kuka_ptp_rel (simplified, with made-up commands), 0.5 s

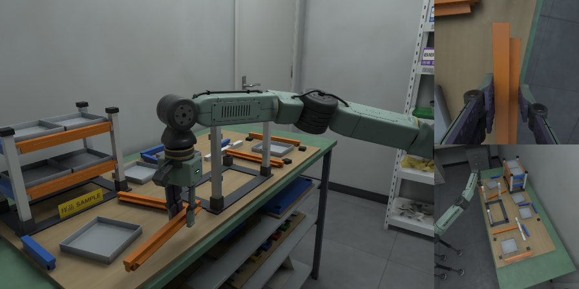R joints -27 105 -103 41 109 -94 147, 692 505 80, 0 0 -100, -99 -17 0, 26. Torso joints 614. Base. Camera 245 959 461, 58 -76 -31, -80 -60 -1

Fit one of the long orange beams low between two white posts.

PTP_REL {A1 4.55, A2 2.83, A3 1.51, A4 7.68, A5 1.36, A6 -0.31, A7 -17.32}
GRIP(16.7)
